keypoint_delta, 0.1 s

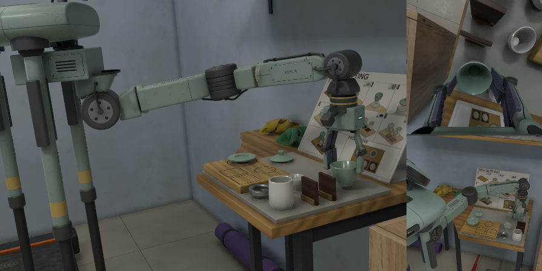R 325 348 1068, 0 100 -1, -67 1 74, 68. Base. Camera 426, -2 22 97, 100 9 0

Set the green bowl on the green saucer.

R474478526497500505505500496 B500500500
